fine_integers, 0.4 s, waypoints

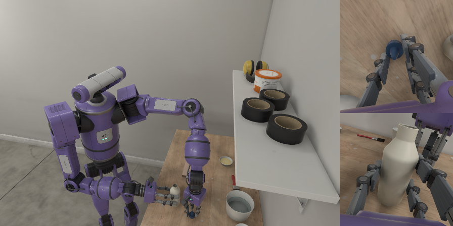R 426 238 68, 55 82 -14, 83 -56 0, 53. L 546 281 38, 0 0 -100, -91 -41 0, 29. Camera 1105 -213 1064, -74 45 -50, 52 85 0
42619,23791,6766,-17604,-9343,-15331,5335,54610,28054,3821,-26374,17031,-47,2939

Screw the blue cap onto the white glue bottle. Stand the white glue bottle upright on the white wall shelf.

42600,23778,6759,-17602,-9327,-15327,4480,54074,27593,13073,-29747,10182,-49,2036
